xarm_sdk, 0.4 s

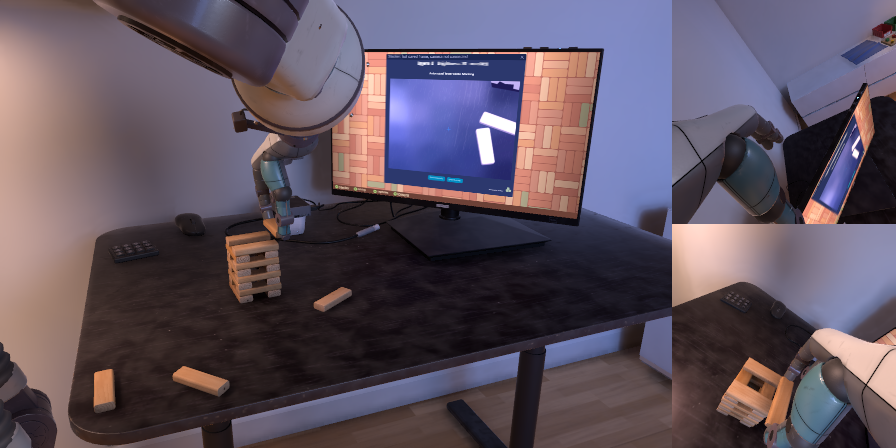R 489 -112 135, 0 -1 -100, 12 99 -1, 46, tips 21 12 153, 21 103 155, 9 55 80. L 814 33 599, 0 0 -100, -100 0 0, 119, tips 21 14 152, 30 -130 154, 6 -130 154. Camera 142 -918 424, 47 82 -32, 86 -50 -1
right.set_servo_cartesian([489.3, -112.2, 134.9, -179.2, -0.1, 172.8])
right.set_gripper_position(329)
right.move_thumb(21.3, 12.4, 153.0)
right.move_index(21.3, 102.8, 154.7)
right.move_middle(9.0, 55.1, 79.5)
left.set_servo_cartesian([813.8, 33.0, 599.4, 179.7, -0.1, -90.1])
left.set_gripper_position(850)
left.move_thumb(21.4, 13.5, 151.9)
left.move_index(29.9, -129.6, 153.6)
left.move_middle(5.8, -130.1, 154.5)

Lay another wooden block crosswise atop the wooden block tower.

right.set_servo_cartesian([479.6, -89.7, 118.8, -179.7, -0.5, 173.2])
right.set_gripper_position(219)
right.move_thumb(21.3, 22.5, 153.3)
right.move_index(22.1, 92.7, 154.5)
right.move_middle(9.0, 55.1, 79.4)
left.set_servo_cartesian([814.0, 32.8, 599.3, 179.8, -0.1, -90.1])
left.move_thumb(21.3, 13.5, 151.9)
